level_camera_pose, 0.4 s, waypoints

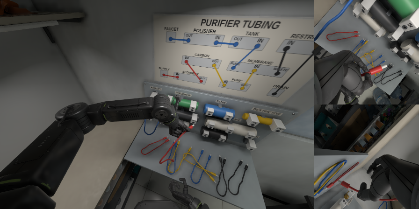R 100 655 129, -9 15 99, -94 31 -13, 14, tips 14 20 91, 14 59 91, 5 36 62, -8 34 55, -18 33 50. L 139 413 254, 85 44 -28, 32 -87 -39, 0, tips 15 -32 90, 16 -46 92, 6 -38 53, -8 -36 47, -18 -35 43. Base. Head 0 44. Camera 746, 0 69 72, 100 0 0
R525664282491515599406531487014t500500500i500500500m500500500r500500500l500500500 L535603313585544472532413461000t500500500i500500500m500500500r500500500l500500500 B500500500 E500500

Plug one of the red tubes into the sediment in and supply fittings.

R522661291477518596410533472015l501500499 L535603313585544471531413461000t505473476i507528473r500501501l501501501
